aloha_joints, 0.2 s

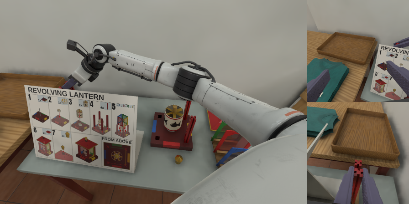R joints 75 12 -67 52 -96 45 -23, 727 42 207, 49 64 -59, 79 -61 0, 17. L joints 34 68 13 132 -105 89 31, 470 333 411, 83 -17 -53, -18 -98 4, 128. Torso joints 301. Base. Head -30 44. Camera 141 -42 554, 62 -36 -69, -51 -86 0
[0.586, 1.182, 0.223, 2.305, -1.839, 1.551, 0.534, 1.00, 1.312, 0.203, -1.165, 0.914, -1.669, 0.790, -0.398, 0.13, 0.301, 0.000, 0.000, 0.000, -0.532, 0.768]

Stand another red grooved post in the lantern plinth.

[0.587, 1.183, 0.222, 2.305, -1.839, 1.551, 0.534, 1.00, 1.338, 0.206, -1.162, 0.924, -1.667, 0.812, -0.379, 0.06, 0.301, 0.000, 0.000, 0.000, -0.529, 0.768]
